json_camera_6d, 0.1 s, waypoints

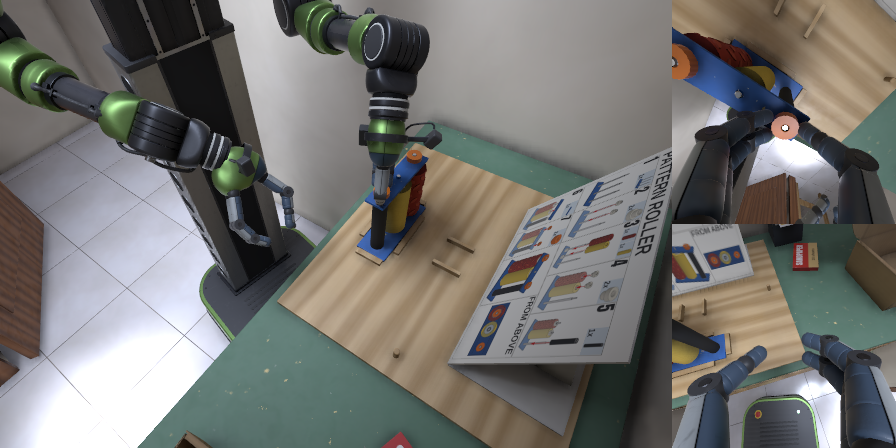R -104 9 659, 50 84 21, -74 54 -40, 38, tips 0 -28 146, 12 27 147, -12 27 146. L 81 -64 688, 3 61 79, -15 79 -60, 27, tips 0 24 144, 12 -20 146, -12 -20 146. Base. Camera 687, -4 -62 -78
{"right": {"position": [-0.104, 0.009, 0.659], "rotation": [0.449, -0.046, -0.892, -0.740, 0.541, -0.400], "gripper": 0.038, "thumb": [0.000, -0.028, 0.146], "index": [0.012, 0.027, 0.147], "middle": [-0.012, 0.027, 0.146]}, "left": {"position": [0.081, -0.064, 0.688], "rotation": [0.988, 0.102, -0.117, -0.152, 0.786, -0.599], "gripper": 0.027, "thumb": [0.000, 0.024, 0.144], "index": [0.012, -0.020, 0.146], "middle": [-0.012, -0.020, 0.146]}, "base": [0.000, 0.000, 0.000]}

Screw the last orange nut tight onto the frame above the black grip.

{"right": {"position": [-0.103, 0.009, 0.659], "rotation": [0.449, -0.047, -0.893, -0.740, 0.541, -0.400], "gripper": 0.038, "thumb": [0.000, -0.028, 0.146], "index": [0.012, 0.027, 0.147], "middle": [-0.012, 0.028, 0.147]}, "left": {"position": [0.082, -0.064, 0.687], "rotation": [0.979, -0.179, 0.101, 0.203, 0.760, -0.618], "gripper": 0.005, "thumb": [0.000, 0.008, 0.139], "index": [0.012, -0.008, 0.142], "middle": [-0.012, -0.006, 0.142]}, "base": [0.000, -0.001, 0.000]}
